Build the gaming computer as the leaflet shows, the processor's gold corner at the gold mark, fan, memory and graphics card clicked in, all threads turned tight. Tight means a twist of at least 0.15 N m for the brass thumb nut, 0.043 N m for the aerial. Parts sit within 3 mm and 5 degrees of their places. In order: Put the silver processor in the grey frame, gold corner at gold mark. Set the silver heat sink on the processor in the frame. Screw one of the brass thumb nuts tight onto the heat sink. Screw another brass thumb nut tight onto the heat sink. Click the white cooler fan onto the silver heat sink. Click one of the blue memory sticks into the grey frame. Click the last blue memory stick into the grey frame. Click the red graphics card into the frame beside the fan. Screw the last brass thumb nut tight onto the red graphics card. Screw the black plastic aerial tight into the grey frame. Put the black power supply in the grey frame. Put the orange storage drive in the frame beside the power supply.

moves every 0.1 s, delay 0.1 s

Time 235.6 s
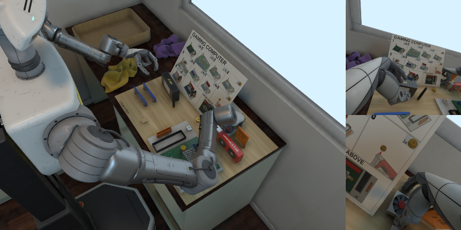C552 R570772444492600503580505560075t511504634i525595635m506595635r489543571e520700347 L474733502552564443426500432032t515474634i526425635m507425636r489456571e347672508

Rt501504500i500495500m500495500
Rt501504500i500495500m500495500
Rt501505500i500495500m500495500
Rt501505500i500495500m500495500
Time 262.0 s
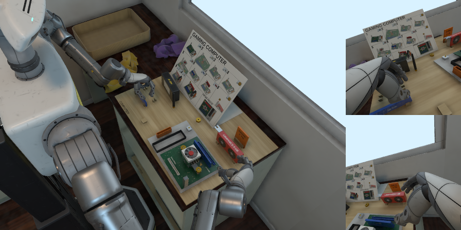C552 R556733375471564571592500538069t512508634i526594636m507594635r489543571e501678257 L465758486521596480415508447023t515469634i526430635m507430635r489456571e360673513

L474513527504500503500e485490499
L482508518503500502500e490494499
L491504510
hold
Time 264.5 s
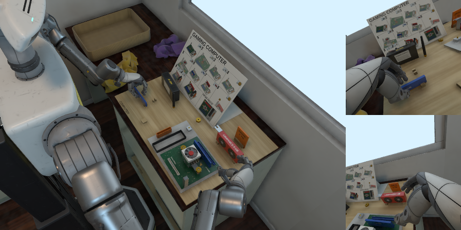C552 R556733375471564571592500538069t512508634i526594636m507594635r489543571e501678257 L458767493517598486416507447023t515469634i526430635m507430635r489456571e357675511

hold
Lt500498500m500502500
Lt501495500i500504500m500505500
Lm500505500
Lt501496500i500504500m500505500
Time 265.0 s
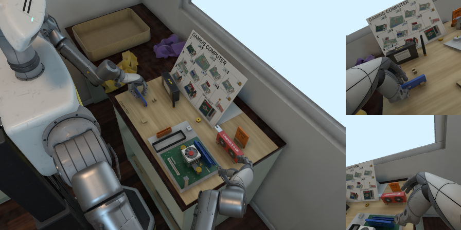C552 R556733375471564571592500538069t512508634i526594636m507594635r489543571e501678257 L458768493517598486416507447017t516466634i526432635m507433635r489456571e357675511

Lt501496500i500504500m500505500
Li500504500m500505500
Lt501497500i500504500m500505500
Lt501497500i500504500m500505500
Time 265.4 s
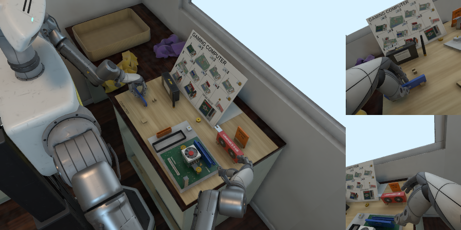C552 R556733375471564571592500538069t512508634i526594636m507594635r489543571e501678257 L458768493517598486416507447007t517462634i526437635m507439635r489456571e357675511

Lt500501500i500504500m500501499
Li500504500m500500499
Li500505500
Lt500496499i499501499m499502499
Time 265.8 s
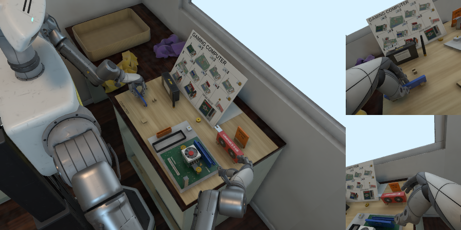C552 R556733375471564571592500538069t512508634i526594636m507594635r489543571e501678257 L458767493517598486416507447006t516463634i526441636m507440635r489456571e357675511

Lt501488497i498503498m499505498r500500498
Lt502481494i498505497m499508497r500500497
Lt502481493i498508497m500508496r500500497
Lt501483494m500509496r500500497
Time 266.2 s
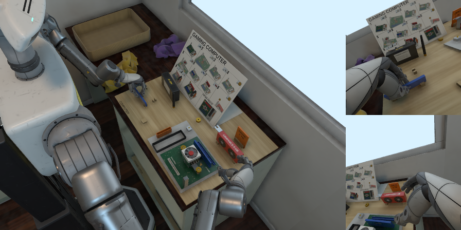C552 R556733375471564571592500538069t512508634i526594636m507594635r489543571e501678257 L458768493517598486416507447002t517460634i525441635m507441635r489456569e357675511

Lt501484494i498509497r500500497
Lt501484494r500500497
Lt501484494r500500497
L499498499t501484494r500499497
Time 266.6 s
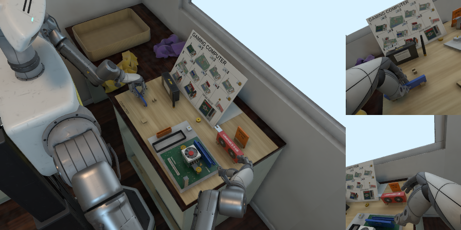C552 R556733375471564571592500538069t512508634i526594636m507594635r489543571e501678257 L458768493517598486416507447002t517460634i525442635m508442635r489456565e357675511

L499488499t501484494r500499497
L501477498t501484494r500499497
L511470487t501484494m498509495r500499498
L523470474t501483494e524495510
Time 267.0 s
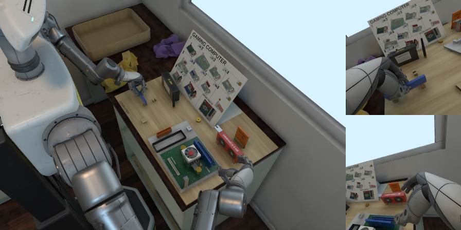C552 R556733375471564571592500538069t512508634i526594636m507594635r489543571e501678257 L459761493517598486416507447002t517460634i525442635m508442635r489455561e358671513

L533474465500501501500t501483494r500499499
L538478461t501483494
L539481458t501483494m500508496e545521500
L538483457500501500500t500483494e549522497
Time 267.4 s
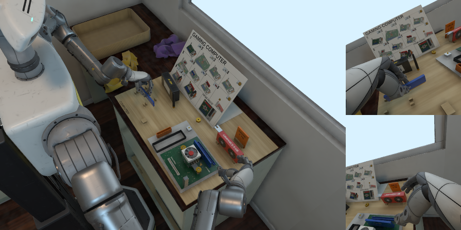C552 R556733375471564571592500538069t512508634i526594636m507594635r489543571e501678257 L473751478516598485415506447002t517460634i525442635m506442635r489454560e374676515

L538485457t500483494e551523493
L539487458500501501500t500483494e553524488
L540490457t500483494e555523485
L540492457499501500500t500484494e555521481
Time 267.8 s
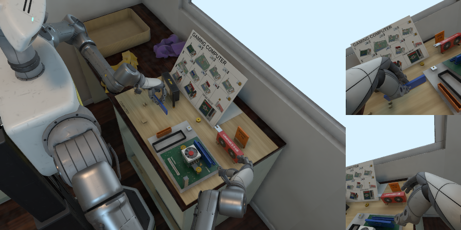C552 R556733375471564571592500538069t512508634i526594636m507594635r489543571e501678257 L490746460515598485415505448002t517460634i525442635m507442635r489454560e396686510

L540495457t500484494e555520477
L539497457500501500500t500484494e554518473
L539500457t500484494i499508497e552516469
L539503457t500484494e549513466
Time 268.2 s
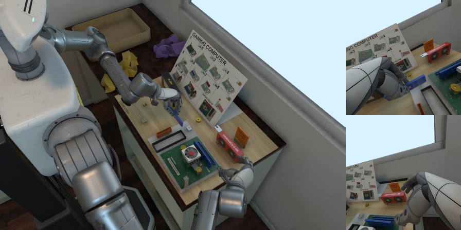C552 R556733374471564571592500538069t512508634i526594636m507594635r489543571e501678257 L507744441515598484414505449002t517460634i525442635m507442635r489454560e419694499

L539506458499501500500t500484494e546512464
L538508458t499484494e543510462
L538510459t499484494e540508460
L537512460t499484494e537506458
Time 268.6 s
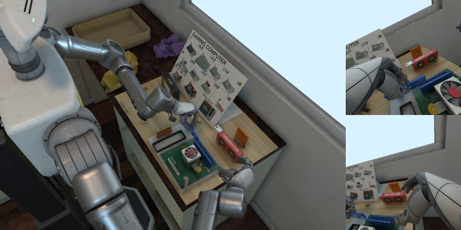C552 R556733374471564571592500538069t512508634i526594636m507594635r489543571e501678257 L524748423513598484413503450002t517460634i526442635m507442635r489454560e438698482

L533517464t499484494e530506460
L526520471t499484494
L515520484499501499500t499484494
L505517495t499484494m499509496
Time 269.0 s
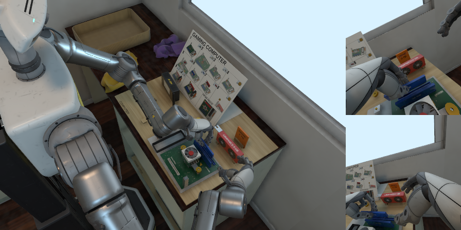C552 R556733374471564571592500538069t512508634i526594636m507594635r489543571e501679257 L538756408513598484413503450002t517460634i526442635m507442635r489454560e447700468

L499510501t499484494
Lt499484495
Lt499484494
Lt499484494
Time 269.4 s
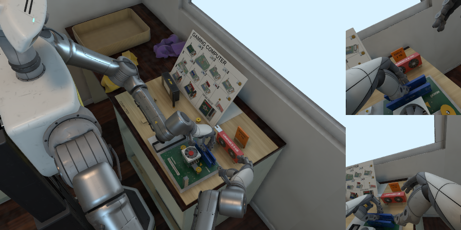C552 R556733375471564571592500538069t512508634i526594636m507594635r489543571e501679257 L538759408514598483413503451002t517460634i526442635m507442635r489454560e446702467

Lt499483494
Lt499484494
Lt499484494
L499499500t499484494
Lt499484494
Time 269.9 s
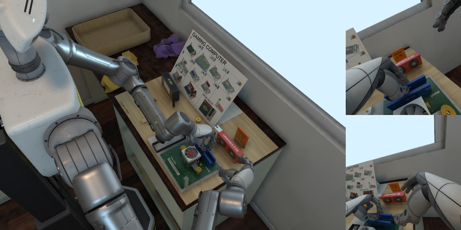C552 R556733374471564571592500538069t512508634i526594636m507594635r489543571e501679257 L539759408514598483413504451002t517460634i526442635m507442635r489454560e446702467

L499500501501500499500t499484494
L499501502t499484494
L499503501501500499500t499484494
L499503501t499484494
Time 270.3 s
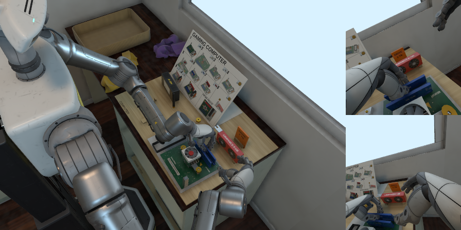C552 R556733374471564571592500538069t512508634i526594636m507594635r489543571e501679257 L539760408515598484413505451002t517460634i526442635m507442635r489454560e446702467

L499503501t499484494m499509495
L498503500t499484494i498507497
Lt498484494
L499499501t498484495
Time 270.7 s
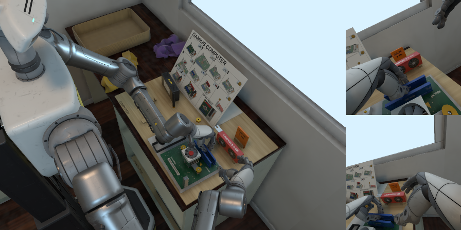C552 R556733374471564571592500538069t512508634i526594636m507594635r489543571e501679257 L539761408515598484413506451002t517460634i526442635m507442635r489454560e446702466

Lt498484494
Lt498484494
Lt498484494
Lt498484494
Lt498484494
L498499501t499479492i498510496m499511494
Lt501465483i496517492m499518489r500500501
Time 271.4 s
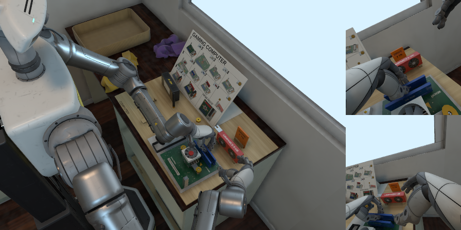C552 R556733374471564571592500538069t512508634i526594636m507594635r489543571e501679257 L539761408515598484413505451002t517460634i526442635m506442635r489454560e446702466

Lt504456474i495522488m498523485
L498500501t504456474
Lt504456474i495522488
L498502501t503457475i496523488r500500499
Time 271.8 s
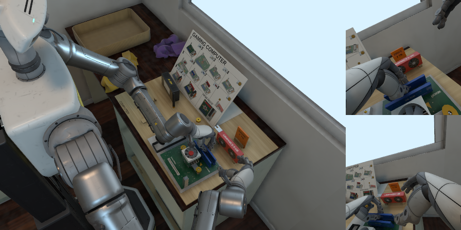C552 R556733374471564571592500538069t512508634i526594636m507594635r489543571e501679257 L539761408515598484413505451000t517459633i524442635m507443634r489454561e446702466

L497505501t503457475
L497506501500499499500t503457475
L497508501t503457475
L497509502500500500500t503457475
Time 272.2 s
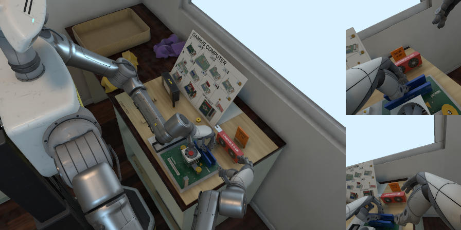C552 R556733374471564571592500538069t512508634i526594636m507594635r489543571e501679257 L539762408516597484413507451000t517459633i525442635m507443634r489454560e445703466

L498511501t503457475
L498512501t503457475
L498511501t507455472m498522486
L497512501t507455472
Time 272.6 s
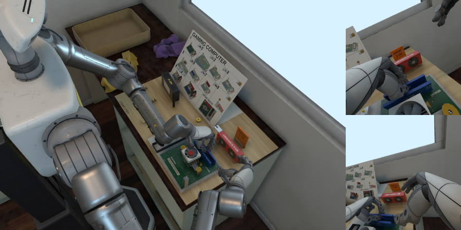C552 R555733374471564571592500538069t512508634i526594636m507594635r489543571e501679258 L539763408517597484413507451000t517458633i525442635m507443634r489454560e445704465

L498511501t506456473
L498509501t506456473
L498507501t506456473
L498504501t506456473
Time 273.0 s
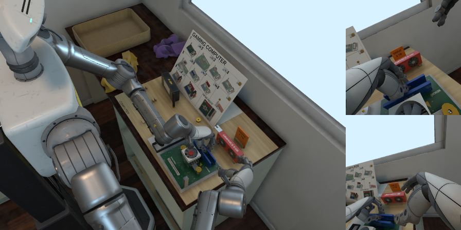C552 R556733374471564571592500538069t512508634i526594636m507594635r489543571e501679258 L539763408517597484413507451000t517458633i525442635m506442634r489454560e445704465

L497502501t506456473
L497500501t506456473
L498498501t506456473
L498497501t506456473
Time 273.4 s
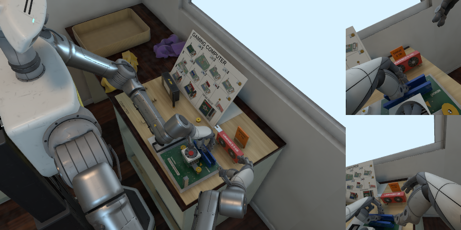C552 R556733374471564571592500538069t512508634i526594636m507594635r489543571e501679257 L539763408516597484413506451000t517458633i525442635m506442634r489454560e445704466

Lt506456473
Lt506456473
Lt506456473
Lt503477490i499506496m500505496
Lt500501500i499490500m500490499
Lt500501500i498489501m499489500
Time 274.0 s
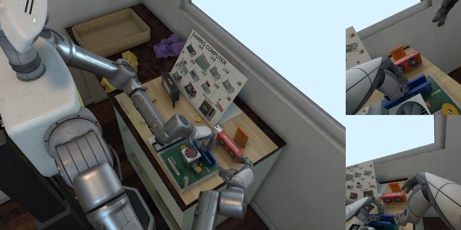C552 R556733374471564571592500538069t512508634i526594636m507594635r489543571e501679257 L539763408516597484413506451002t517458633i526440635m506440635r489454560e444704466

Lt500501500i496478503m498484503
Li498478502m499482504
Li501478501m500482502
Li503478499m500484501
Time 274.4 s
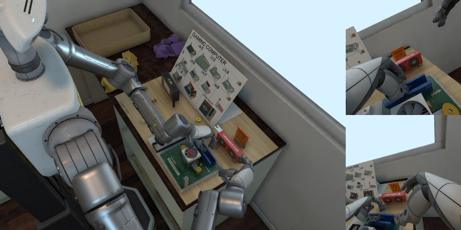C552 R556733375471564571592500538069t512508634i526594636m507594635r489543571e501679257 L538762409516597484413506451025t517458633i522414637m505419637r489454560e445704466

Li503481498m500484499
Li502488498m500484498
Lm500486498
hold
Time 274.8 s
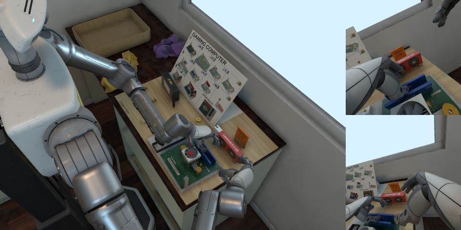C552 R556733374471564571592500538069t512508634i526594636m507594635r489543571e501679257 L539762409516597484413506451047t517458633i526393636m505398636r489454560e445704466

hold
hold
L497490502500500501500e505494504
L496482505501500502500e506490508
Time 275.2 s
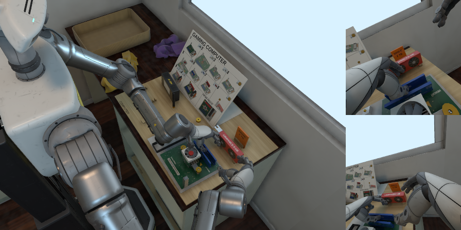C552 R556733374471564571592500538069t512508634i526594636m507594635r489543571e501679257 L538762409515598484413506451050t517458633i526392636m505393636r489454560e445703467

L492485513503499506500m501500500e506489511
L488494520504499510500i499500500m501499500e505489512
L484498520504500511500
L480498514504500509500
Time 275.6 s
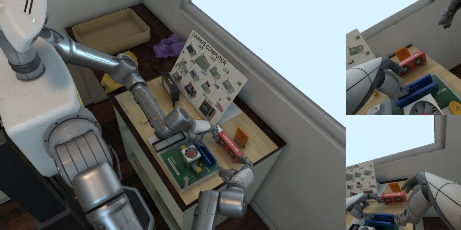C552 R556733374471564571592500538069t512508634i526594636m507594635r489543571e501679257 L535757415506599488413499450050t517458633i525392636m506392636r489454560e446699472

L477500502503500506500
L476504493i500499500
L483511492
L493515496
